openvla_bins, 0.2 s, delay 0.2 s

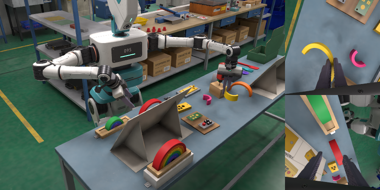R -63 32 1359, 43 51 75, -18 -76 63, 62. L 502 -19 1538, -1 87 49, -95 -16 26, 9. Base. Camera 865, 0 -87 -50

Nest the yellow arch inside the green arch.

165 107 135 168 156 159 124 89 121 122 122 115 140 12 128 128 128
